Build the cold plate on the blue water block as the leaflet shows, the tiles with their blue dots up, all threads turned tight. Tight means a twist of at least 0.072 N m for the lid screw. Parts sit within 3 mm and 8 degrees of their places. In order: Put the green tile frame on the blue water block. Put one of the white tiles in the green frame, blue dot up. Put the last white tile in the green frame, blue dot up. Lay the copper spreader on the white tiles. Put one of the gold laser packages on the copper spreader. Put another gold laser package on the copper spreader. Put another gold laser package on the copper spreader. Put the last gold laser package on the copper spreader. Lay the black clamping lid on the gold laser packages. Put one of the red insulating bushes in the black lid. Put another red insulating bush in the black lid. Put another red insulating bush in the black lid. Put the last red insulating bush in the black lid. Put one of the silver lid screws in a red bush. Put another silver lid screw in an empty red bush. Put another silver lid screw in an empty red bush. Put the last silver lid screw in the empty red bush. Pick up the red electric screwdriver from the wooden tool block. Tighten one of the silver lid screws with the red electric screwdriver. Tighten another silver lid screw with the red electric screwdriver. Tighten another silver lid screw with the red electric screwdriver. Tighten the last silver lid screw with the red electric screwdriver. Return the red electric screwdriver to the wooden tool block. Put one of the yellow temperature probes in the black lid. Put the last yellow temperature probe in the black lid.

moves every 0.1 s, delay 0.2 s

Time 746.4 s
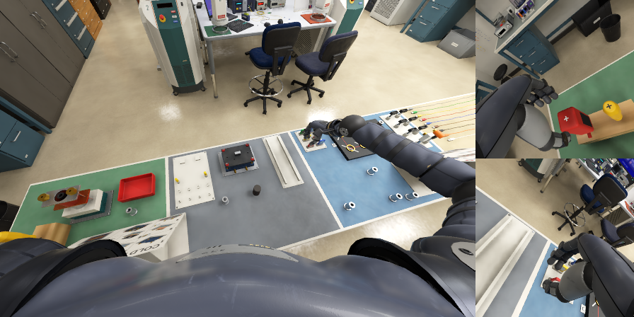C558 R585646365500600500475500597024t515527625i524567626m506566625r490540566l478539560e626578272 L319618244500600500595500531060t515490624i521416625m504416626r487415622l473413609e392592191 E500559

L500532501500507500500
L500534500500504500500
L500533500
L501529500e506507500
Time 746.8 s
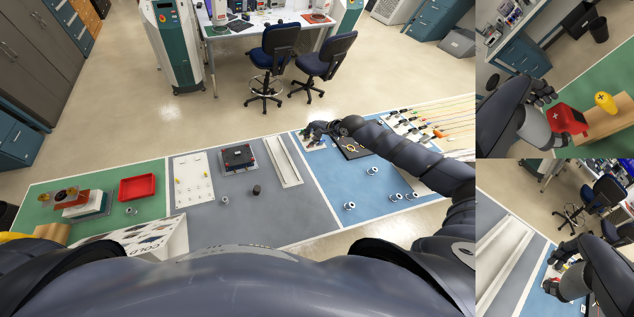C558 R585646365500600500475500597024t515527625i524567626m506566625r490540566l478539560e626578272 L319630245500600499598500519060t515490624i521416625m504416626r487415622l473413609e397596190 E500559

L501521500
L500511499
L500503500
hold
